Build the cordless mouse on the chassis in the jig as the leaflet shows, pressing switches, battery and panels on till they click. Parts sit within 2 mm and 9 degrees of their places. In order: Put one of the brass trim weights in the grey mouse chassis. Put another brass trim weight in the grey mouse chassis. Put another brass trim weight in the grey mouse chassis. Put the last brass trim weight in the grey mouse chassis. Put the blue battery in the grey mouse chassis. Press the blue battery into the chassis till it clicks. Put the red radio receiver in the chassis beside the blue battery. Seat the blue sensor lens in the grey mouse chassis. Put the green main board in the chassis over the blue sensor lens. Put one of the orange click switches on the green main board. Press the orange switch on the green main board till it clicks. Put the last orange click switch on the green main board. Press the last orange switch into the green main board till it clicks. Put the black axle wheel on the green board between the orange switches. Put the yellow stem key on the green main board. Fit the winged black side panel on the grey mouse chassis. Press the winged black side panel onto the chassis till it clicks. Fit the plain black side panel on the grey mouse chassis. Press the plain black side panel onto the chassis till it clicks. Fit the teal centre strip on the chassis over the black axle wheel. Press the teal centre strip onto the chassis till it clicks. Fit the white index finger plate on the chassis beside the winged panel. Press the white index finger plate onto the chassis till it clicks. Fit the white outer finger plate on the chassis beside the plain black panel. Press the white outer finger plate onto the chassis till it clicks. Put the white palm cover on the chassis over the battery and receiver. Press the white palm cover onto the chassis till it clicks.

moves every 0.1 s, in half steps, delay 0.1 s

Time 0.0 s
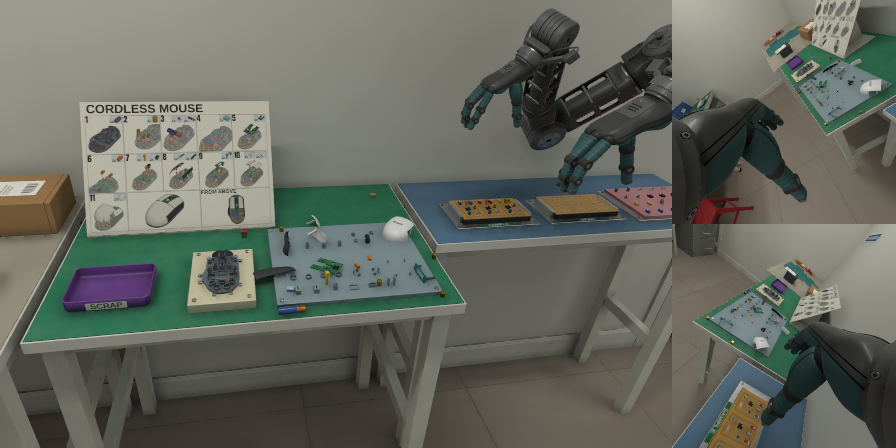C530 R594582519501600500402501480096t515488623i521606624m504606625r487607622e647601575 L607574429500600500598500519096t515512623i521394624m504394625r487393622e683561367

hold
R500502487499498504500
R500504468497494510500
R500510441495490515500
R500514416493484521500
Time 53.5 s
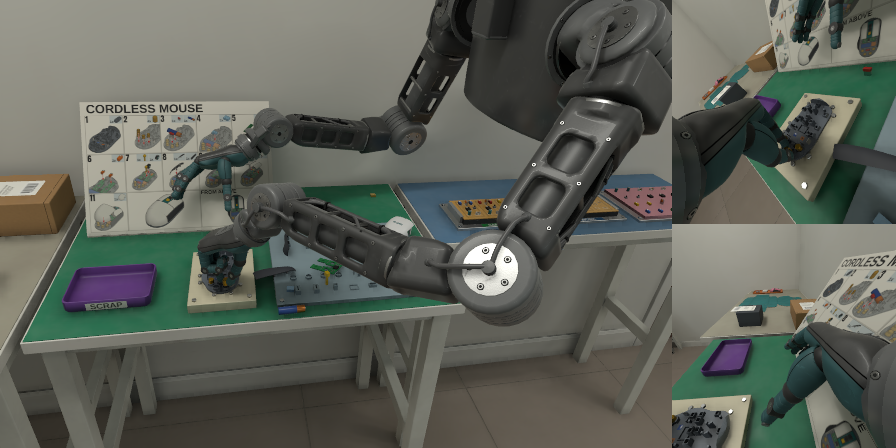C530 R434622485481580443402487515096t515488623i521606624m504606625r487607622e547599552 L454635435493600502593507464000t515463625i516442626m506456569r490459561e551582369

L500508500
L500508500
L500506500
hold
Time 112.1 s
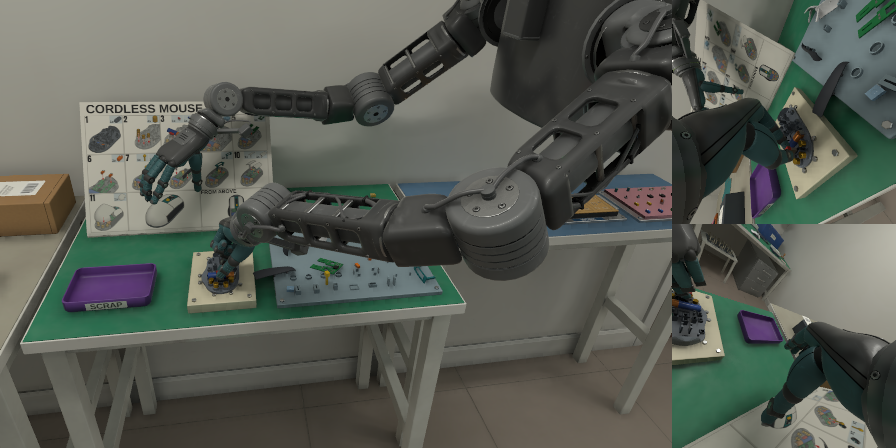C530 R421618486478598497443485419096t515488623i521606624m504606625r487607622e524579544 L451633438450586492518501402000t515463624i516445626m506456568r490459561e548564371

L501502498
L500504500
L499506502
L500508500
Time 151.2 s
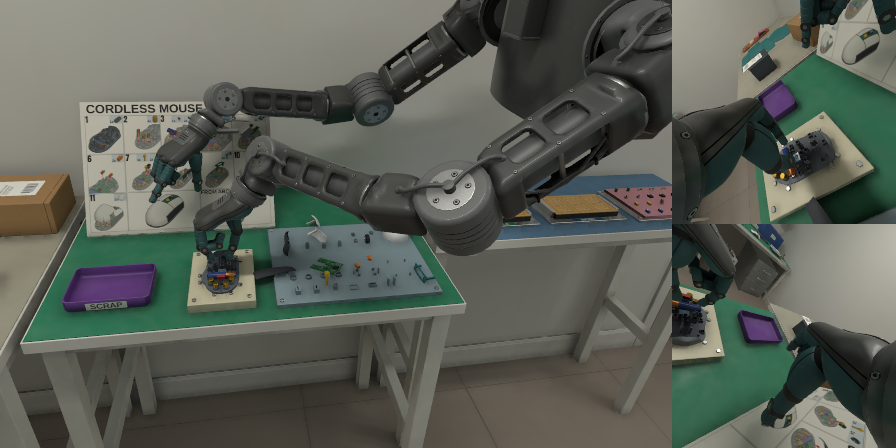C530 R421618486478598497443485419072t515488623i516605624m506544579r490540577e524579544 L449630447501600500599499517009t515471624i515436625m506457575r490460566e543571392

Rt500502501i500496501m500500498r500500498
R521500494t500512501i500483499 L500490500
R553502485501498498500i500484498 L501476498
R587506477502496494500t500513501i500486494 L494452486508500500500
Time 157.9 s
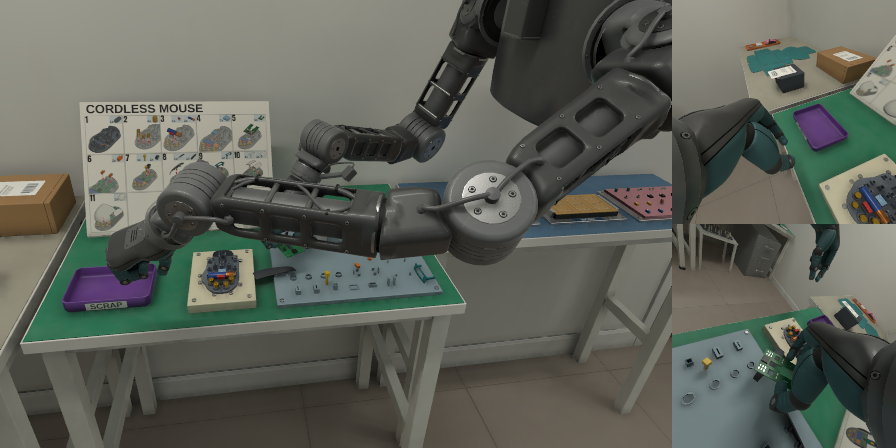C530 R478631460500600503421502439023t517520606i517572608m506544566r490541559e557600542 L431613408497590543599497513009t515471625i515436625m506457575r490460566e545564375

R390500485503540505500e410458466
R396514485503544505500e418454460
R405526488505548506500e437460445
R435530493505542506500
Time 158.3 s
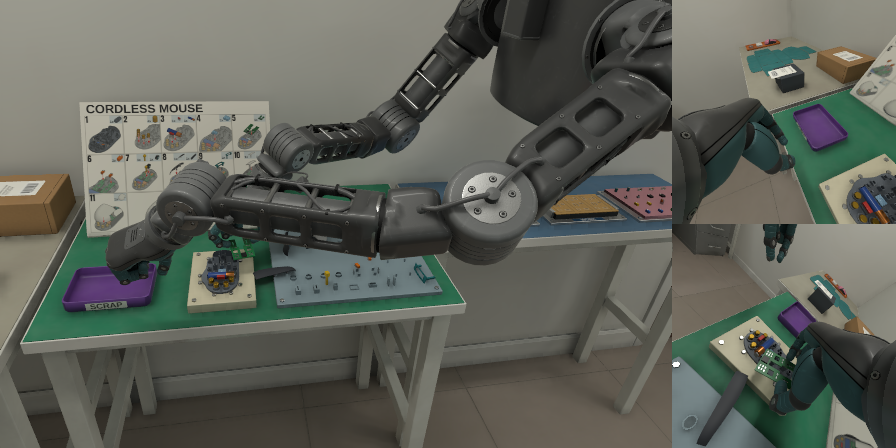C530 R456633457499600506406501465023t517520606i517573608m506544566r490541559e539592535 L431613408497590543599497513009t515471625i515436625m506457575r490460566e545564375

R468530494503532505500
R492522498
R498510499499506502500
hold
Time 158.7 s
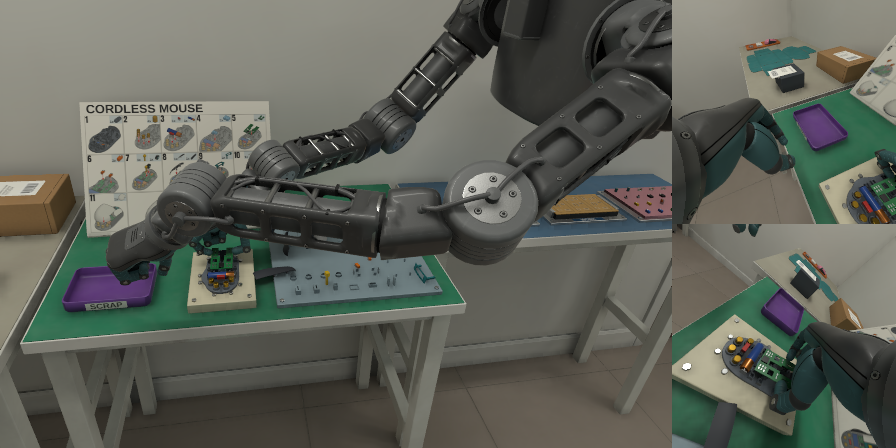C530 R450637457498600508401499483023t517520606i517572608m506544566r490541559e534589526 L431613408497590543599497513009t515471625i515436625m506457575r490460566e545564375

hold
Rt498502499
R502500501
hold
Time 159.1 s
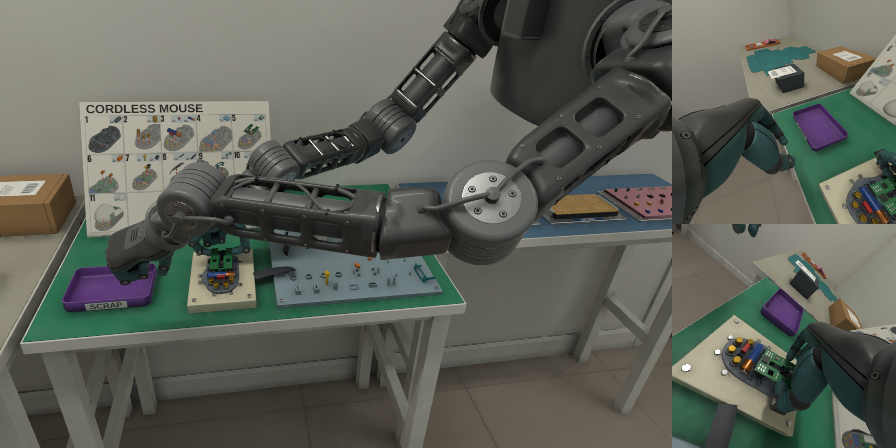C530 R449638456497600508401499483023t516520606i517573608m506544566r490541559e535589526 L431613408497590543599497513009t515471625i515436625m506457575r490460566e545564375

R499500502496500499500
R499502502490498499500
R501502503482496499500
R501502504476496497500
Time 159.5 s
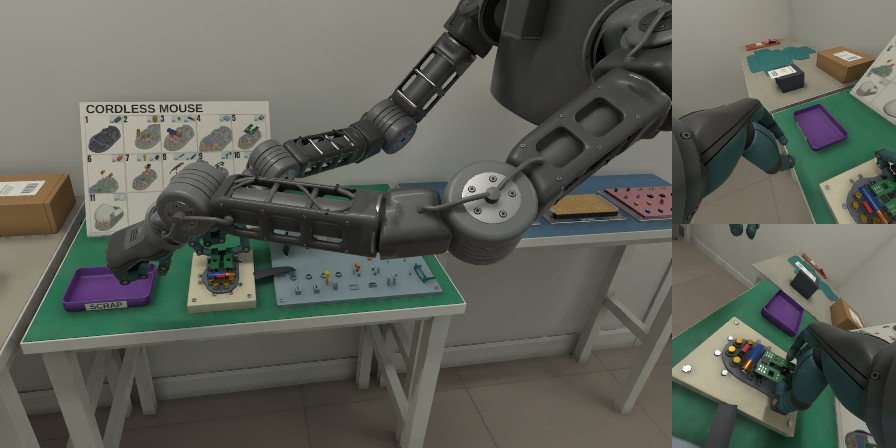C530 R449638456498600505401499483023t516521606i517573608m506544566r490541559e535589527 L431613408497590543599497513009t515471625i515436625m506457575r490460566e545564375

R501502504480498498500e506506529
R499502502485498500500
R500498500492498500500
hold
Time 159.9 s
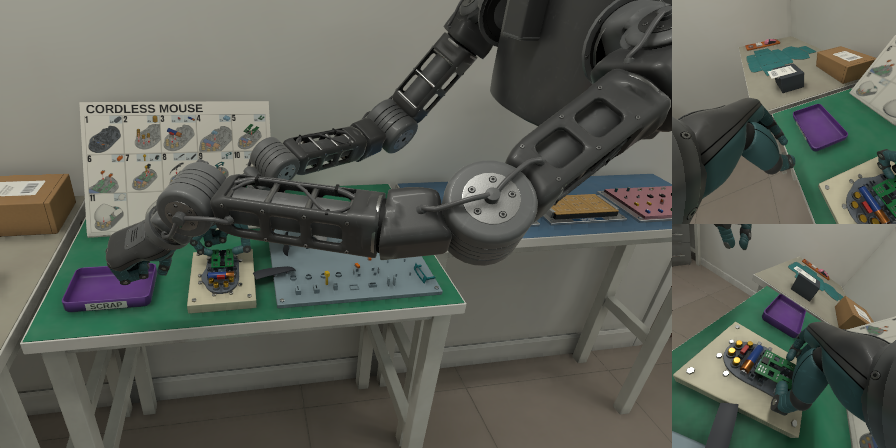C530 R450638456499600490402497481023t516521606i517573608m506544566r490541559e537591532 L431613409497590543599497513009t515471625i515436625m506457575r490460566e545564375

R500500500
hold
hold
R500500500498502499500
R500500500496504499500
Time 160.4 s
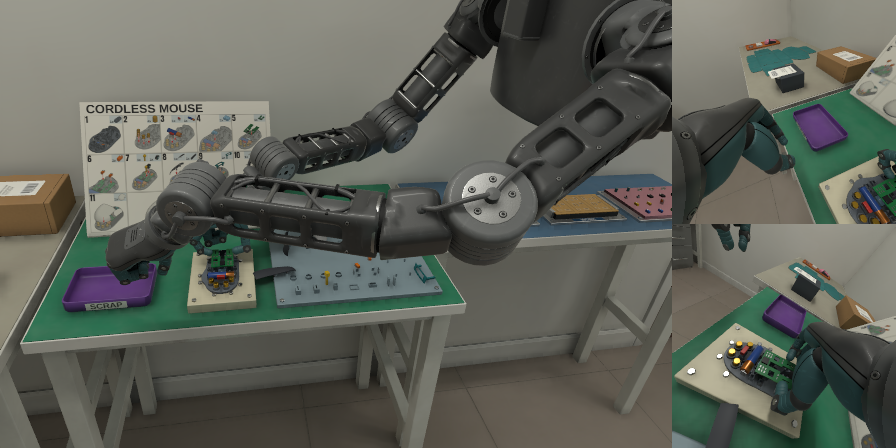C530 R450638456500599490402498481023t516521606i517573608m506544566r490541559e537591532 L431613409497590543599497513009t515471625i515436625m506457575r490460566e545564375

R499502497496506501500
R499502497496504501500
hold
hold
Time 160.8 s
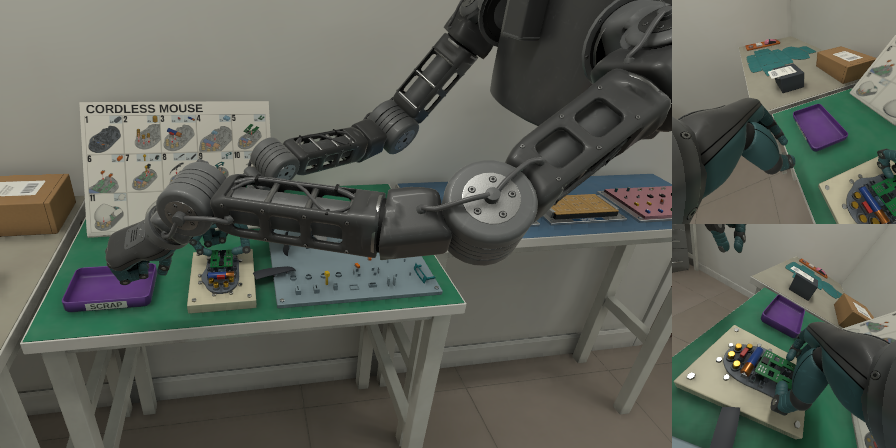C530 R450638456499599487401497484023t516521606i517573608m506544566r490541559e537591532 L431613408497590543599497513009t515471625i515436625m506457575r490460566e545564375

hold
Rt501502500
hold
R500500500498502499500e496496507
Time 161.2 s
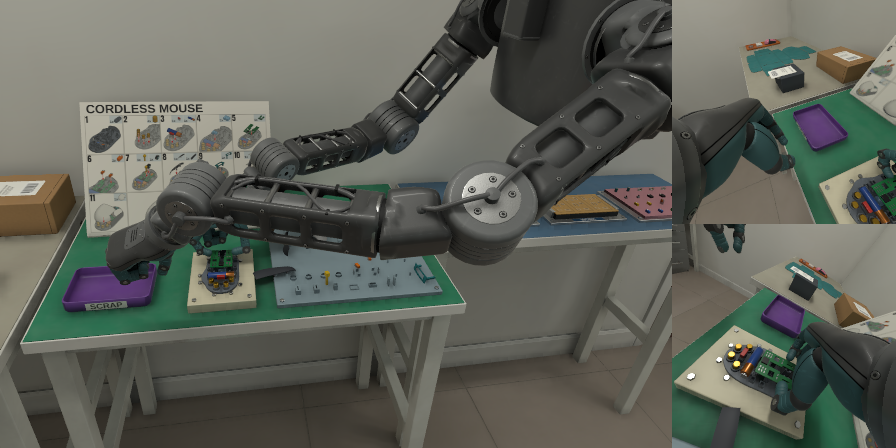C530 R450638456499599487401497484023t516520607i517572608m506544566r490541559e538591532 L431613408497590543599497513009t515471625i515436625m506457575r490460566e545564375

Rt500502499e492494512
R499500502
R499504502498500499500e492494512
R502506501e493494510
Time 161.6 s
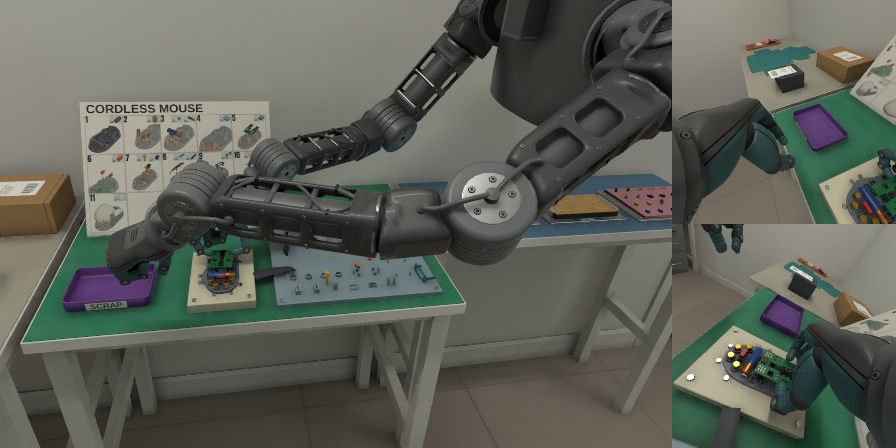C530 R450638456500599486401497485023t516520607i517572608m506544566r490541559e536591533 L431613409497590543599497513009t515471625i515436625m506457575r490460566e545564375

R500508500e494496505
R500512500
R500498500
hold
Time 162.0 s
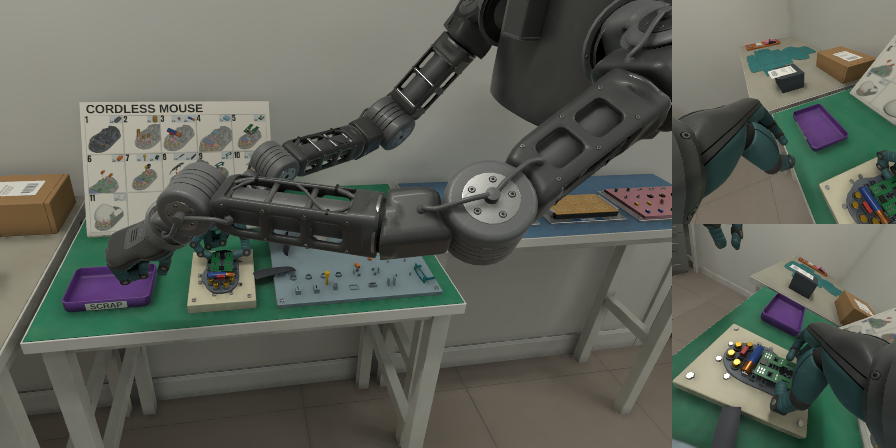C530 R450640456500599485401497485023t516520607i517572608m506544566r490541559e535590535 L431613409497590543599497513009t515471625i515436625m506457575r490460566e545564375

R500492500
hold
hold
hold
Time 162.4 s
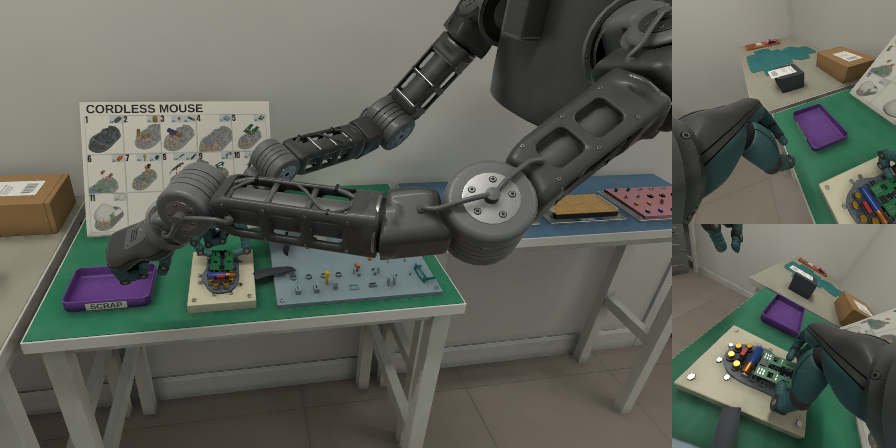C530 R450639456500599485401497485023t516520607i517572608m506544566r490541559e535590535 L431613409497590543599497513009t515471625i515436625m506457575r490460566e545564375

hold
R500498500
R500496500498500499500
R497498501486500491500
R497500503473500485500
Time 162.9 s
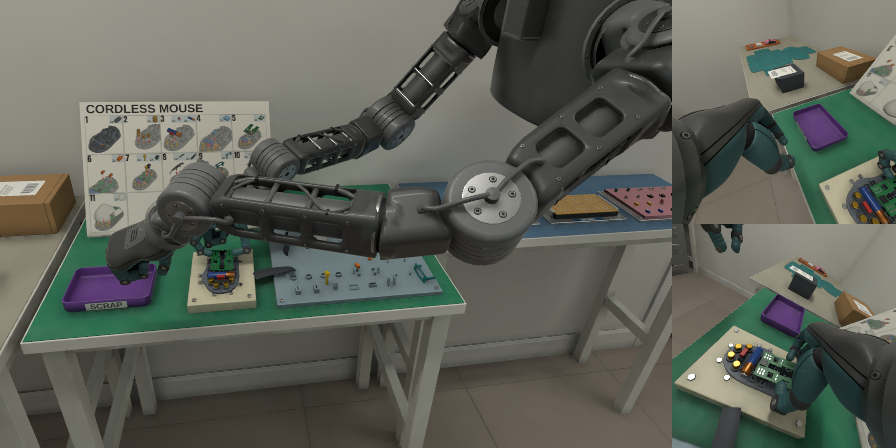C530 R450638456500599485401498485023t516520607i517572608m506544566r490541559e535590535 L431613408497590543599497513009t515471625i515436625m506457575r490460566e545564375

R497502503479500487500
R499500502489500495500
hold
hold
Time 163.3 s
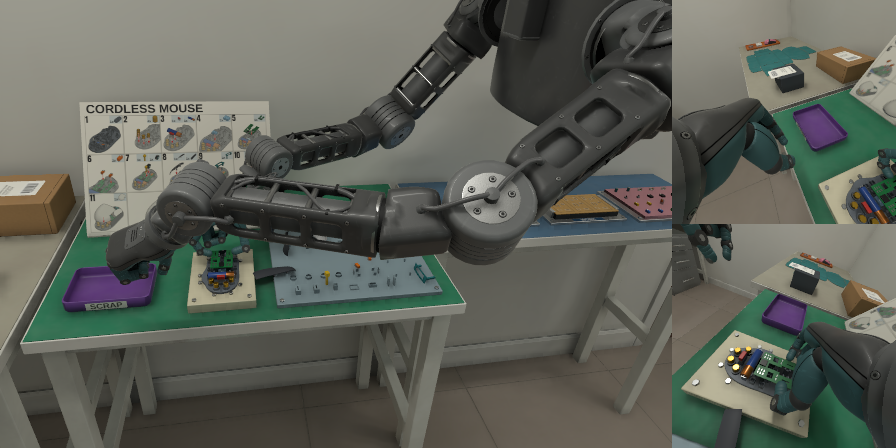C530 R450639456507596472401503485023t516520607i517572608m506544566r490541559e536590537 L431613409497590543599497513009t515471625i515436625m506457575r490460566e545564375

hold
hold
R501500498499500497500
R501502498
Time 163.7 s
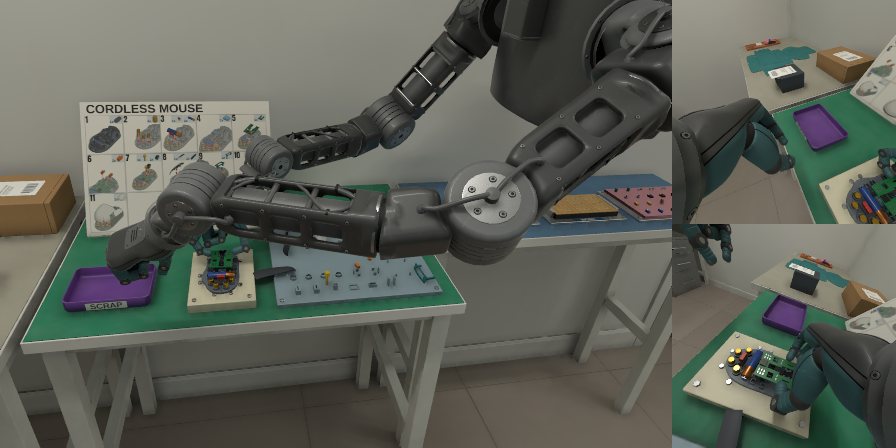C530 R450638456507596472401503485023t516520607i517572608m506544566r490541559e536590537 L431613409497590543599497513009t515471625i515436625m506457575r490460566e545564375

R500504500
R500508500
R500510500
R500510500
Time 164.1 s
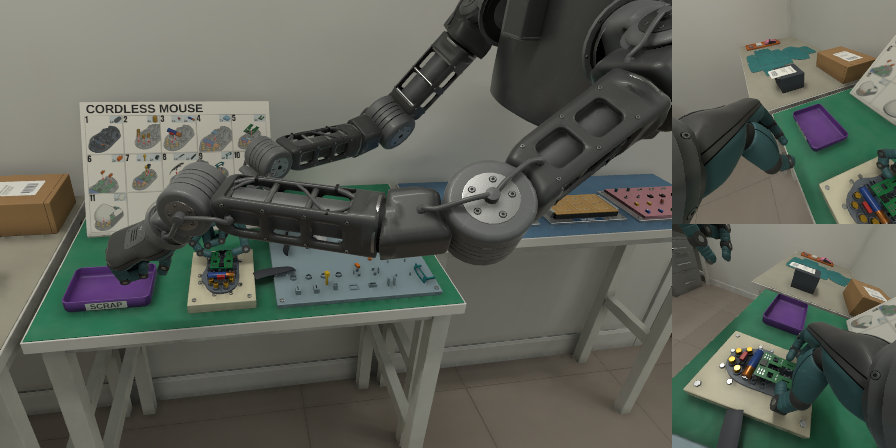C530 R450639456508595471401504485023t516520607i517572608m506544566r490541559e536590537 L431613409497590543599497513009t515471625i515436625m506457575r490460566e545564375

R500510500
R500508500
hold
hold
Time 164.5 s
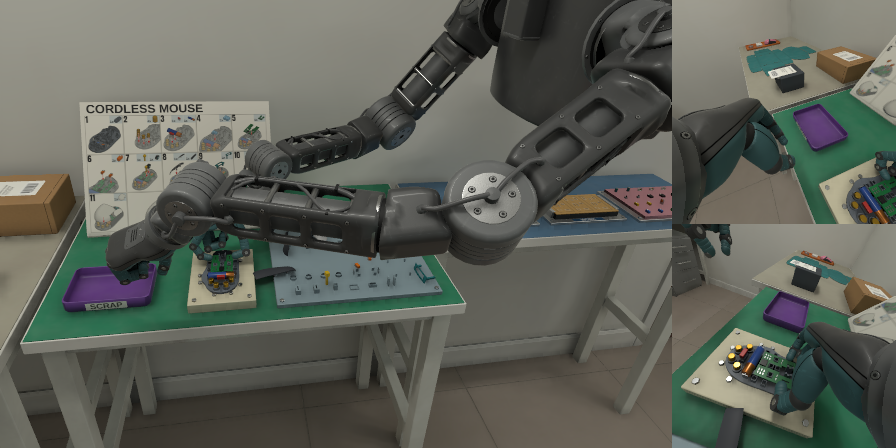C530 R450641456508595471401504485023t516520607i517572608m506544566r490541559e536590536 L431613409497590543599497513009t515471625i515436625m506457575r490460566e545564375

Ri501497499
Rt500501500i500499500
Rt500499500i500501500
Rt498497500i499503500
Rt498496500i499504500
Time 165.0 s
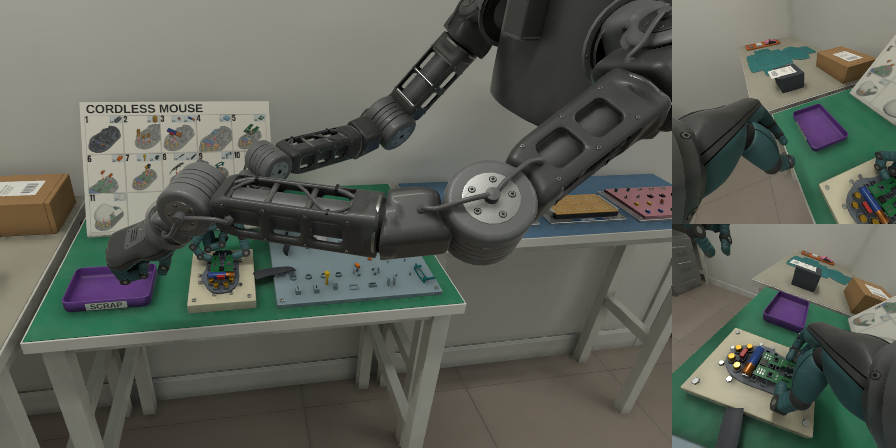C530 R450641456508595471401504485023t516520607i517572608m506544566r490541559e536590536 L431613409497590543599497513009t515471625i515436625m506457575r490460566e545564375

Rt500497500m500500502r500499502
Rt501499500i500502500m500500505r500499504
R500494500
R500484500
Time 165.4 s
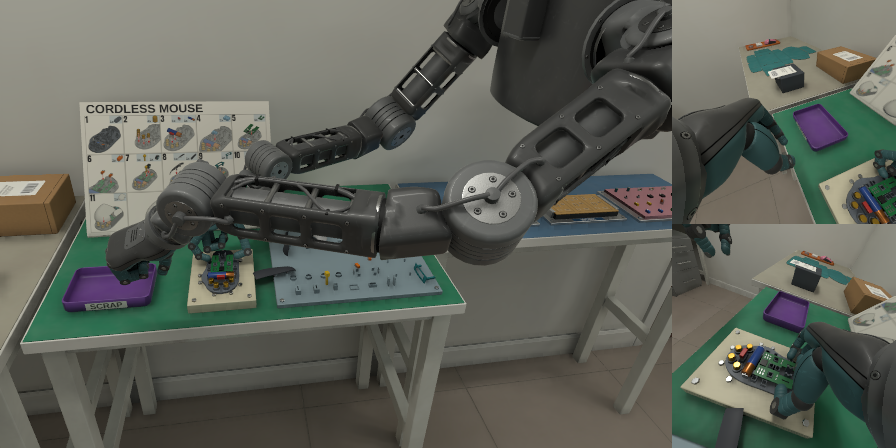C530 R450641456508595471401504485028t516517607i516576608m506543569r490540562e536590536 L431613409497590543599497513009t515471625i515436625m506457575r490460566e545564375

R500470500m500500502r500500502
R498464499m500500502r500500502
R498474499m500500503r500500502
Rr500500502
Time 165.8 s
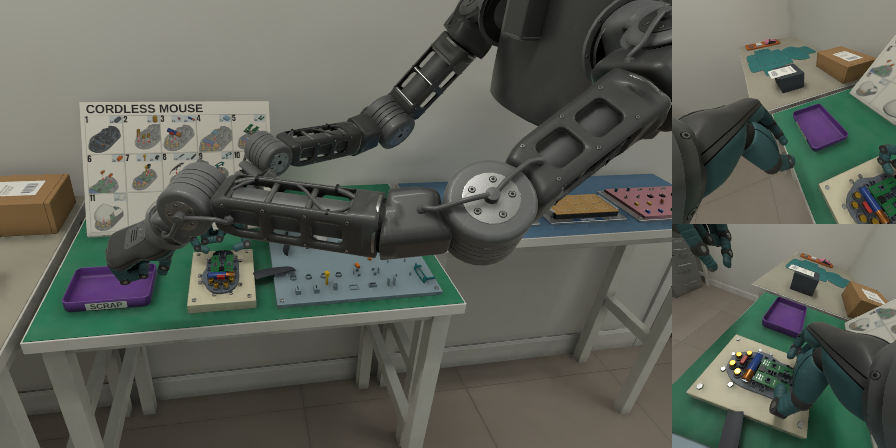C530 R450636456508595471401504485028t516517607i516577608m506543572r490540564e536590537 L431613409497590543599497513009t515471625i515436625m506457575r490460566e545564375

R502500501
hold
hold
R500492500
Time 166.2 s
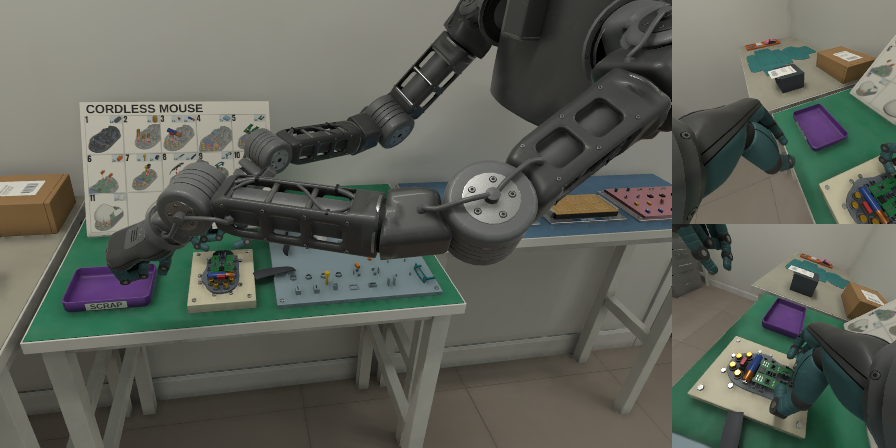C530 R450635456508595471401504485028t516517607i516577608m506544574r490540566e535590537 L431613409497590543599497513009t515471625i515436625m506457575r490460566e545564375

R500484500
R498480499
R498482499
R500488500
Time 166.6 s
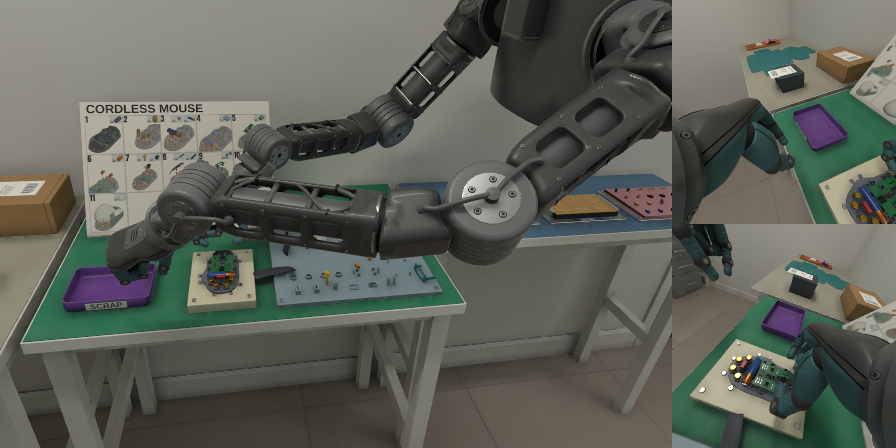C530 R449632456508595471401504485028t516517607i516577608m506544574r490540566e535589537 L431613409497590543599497513009t515471625i515436625m506457575r490460566e545564375

hold
hold
hold
B499500500
B493500500
